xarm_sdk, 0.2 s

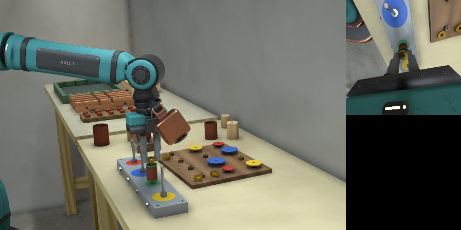R 503 -200 103, 0 0 -100, 99 12 0, 22. Camera 338 -1430 517, 18 95 -24, 98 -19 -5
arm.set_servo_cartesian([502.8, -200.3, 103.1, -179.8, 0.0, 97.1])
arm.set_gripper_position(172)

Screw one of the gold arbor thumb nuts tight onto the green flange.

arm.set_servo_cartesian([503.2, -199.7, 103.0, -180.2, 0.1, 60.6])
arm.set_gripper_position(0)
